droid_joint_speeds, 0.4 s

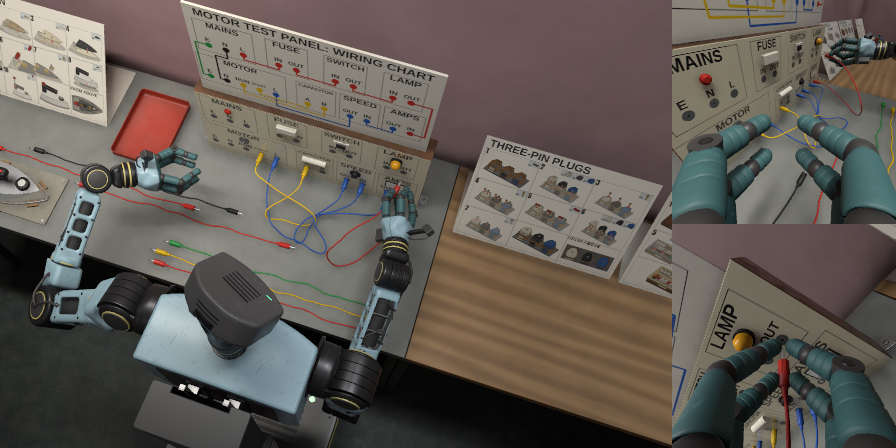R joints -5 -1 3 128 19 -43 132, 561 -206 183, 97 18 -14, -3 -53 -85, 3, tips 18 -9 132, 19 9 131, -19 12 132, -19 -11 132. L joints -19 47 31 118 112 -64 35, 449 287 210, 55 -78 -29, -82 -58 0, 23, tips 19 20 131, 19 -20 131, -19 -19 131, -19 19 131. Torso joints 663. Base. Camera -173 -251 1682, 37 10 -92, 32 -95 2

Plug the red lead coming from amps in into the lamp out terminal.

[0.17, 0.05, 0.01, -0.17, 0.08, -0.02, -0.02, 0.98, 0.000, 0.000, 0.000, 0.000, 0.000, 0.000, 0.000, -0.002, 0.000, 0.000, 0.003, -0.003, 0.00, 0.00, 0.00, 0.00, 0.00, 0.00, 0.00, 0.79, 0.000, 0.000, 0.000, 0.000, 0.000, 0.000, 0.000, 0.000, 0.000, 0.000, 0.000, 0.000, 0.000, 0.000, 0.000, 0.000]
